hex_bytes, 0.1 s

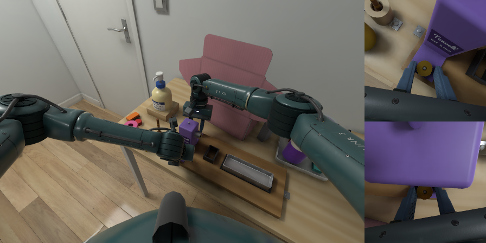R 57 493 451, -4 98 -19, -96 1 26, 34. L -10 491 331, 10 87 48, 98 0 -19, 33. Base. Head -3 44. Camera 535, 0 70 72, 100 0 0

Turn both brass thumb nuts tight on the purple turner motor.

8008038008487FE692CD97FA8037FA8AC8016CACBA800800800800800
